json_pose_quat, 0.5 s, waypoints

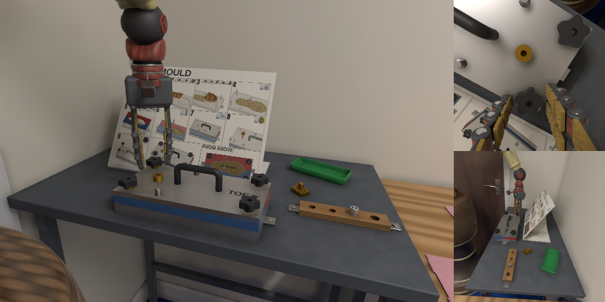R 557 28 81, 1 -1 -100, -48 88 -1, 44. Camera 17 -252 320, 92 19 -35, 21 -98 3
{"arm": {"position": [0.557, 0.028, 0.081], "rotation": [0.002, -0.248, 0.969, -0.003], "gripper": 0.044}}

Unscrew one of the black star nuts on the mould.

{"arm": {"rotation": [0.003, 0.304, 0.953, 0.000]}}
